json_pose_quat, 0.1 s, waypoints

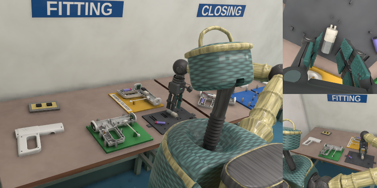R 630 -389 65, -1 0 -100, -23 97 0, 42. Camera -377 594 791, 72 -54 -44, -54 -83 12
{"arm": {"position": [0.630, -0.389, 0.065], "rotation": [0.003, 0.116, -0.993, 0.000], "gripper": 0.042}}

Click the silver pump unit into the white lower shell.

{"arm": {"position": [0.633, -0.389, 0.055], "rotation": [0.003, 0.122, -0.993, -0.001]}}
